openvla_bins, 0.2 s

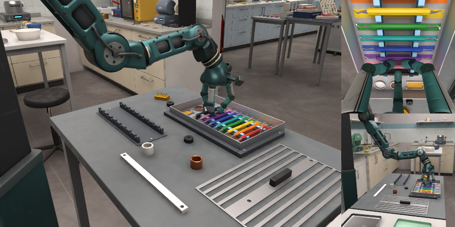R 142 -11 908, 2 91 41, -99 7 -10, 19, tips 0 -17 152, 16 9 151, -16 9 151. Base. Camera 402, -2 -91 -42

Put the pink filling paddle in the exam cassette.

128 128 128 128 128 128 38 128 125 129 129 129 129 127 129 129 128 128 128
